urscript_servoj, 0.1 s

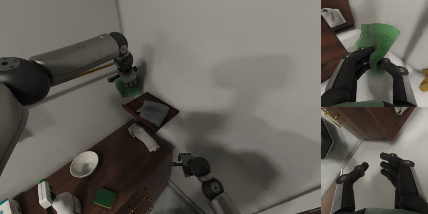R joints -19 10 -12 121 0 -73 21, 445 -188 89, 46 4 -89, 88 -10 46, 28, tips 0 -24 145, 23 22 147, 0 22 147, -23 22 147. L joints 103 7 -103 54 -66 -14 -22, 814 77 418, 61 7 -79, 72 35 59, 10, tips 0 12 144, 23 -9 145, 0 -15 147, -23 -10 145. Torso joints 880. Base. Head -8 42. Camera 138 -13 813, 73 -10 -67, -14 -99 0
servoj([-0.3295, 0.1735, -0.2055, 2.1184, -0.0074, -1.2823, 0.3731]) # right
rq_move(198) # right
set_thumb([0.000, -0.024, 0.145]) # right
set_index([0.023, 0.022, 0.147]) # right
set_middle([0.000, 0.022, 0.147]) # right
set_ring([-0.023, 0.022, 0.147]) # right
servoj([1.8009, 0.1247, -1.7916, 0.9433, -1.1449, -0.2386, -0.3786]) # left
rq_move(236) # left
set_thumb([0.000, 0.012, 0.144]) # left
set_index([0.023, -0.009, 0.145]) # left
set_middle([0.000, -0.015, 0.147]) # left
set_ring([-0.023, -0.010, 0.145]) # left
set_torso([0.880])
set_base([0.000, 0.000, 0.0000])
set_head([-0.1396, 0.7319])

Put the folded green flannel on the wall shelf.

servoj([-0.3299, 0.1727, -0.2044, 2.1185, -0.0082, -1.2820, 0.3728]) # right
servoj([1.7730, 0.1174, -1.7990, 0.9396, -1.1320, -0.2614, -0.3601]) # left
rq_move(255) # left
set_thumb([0.000, 0.005, 0.141]) # left
set_index([0.023, -0.008, 0.144]) # left
set_middle([0.000, -0.008, 0.144]) # left
set_ring([-0.023, -0.008, 0.145]) # left
